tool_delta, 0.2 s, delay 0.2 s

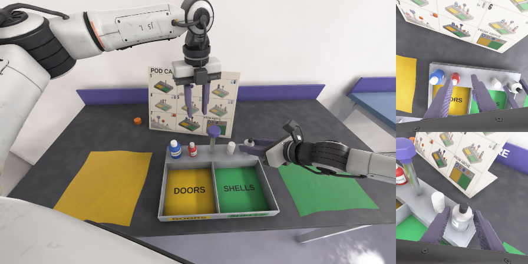R 199 444 356, -41 64 65, 85 0 53, 53. L -4 307 394, 0 100 0, 95 0 30, 41. Base. Head 18 46. Camera 532, 0 72 69, 100 0 0

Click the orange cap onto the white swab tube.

R521500482500496500500 L523478508499503504523 B500500500
